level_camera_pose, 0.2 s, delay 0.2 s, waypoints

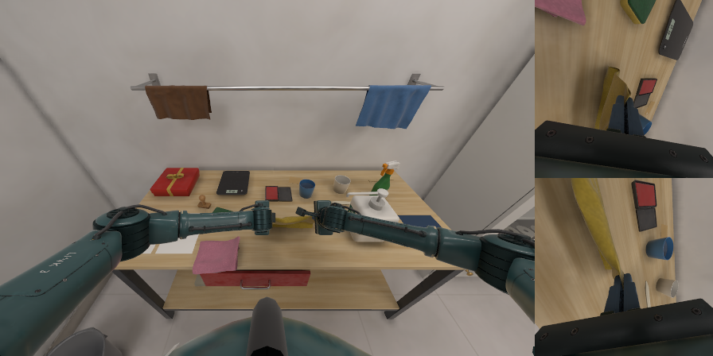R 187 547 458, -1 74 67, 0 -67 74, 3. L -17 549 459, 0 74 67, 0 -67 74, 2. Base. Head 0 38. Camera 1428, 0 62 79, 100 0 0
R547637364499574567500433574003 L496637365500574567500433574002 B500500500 E500500

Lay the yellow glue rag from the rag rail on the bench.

R547642358499574568500432574004 L496642358500574567500433574004
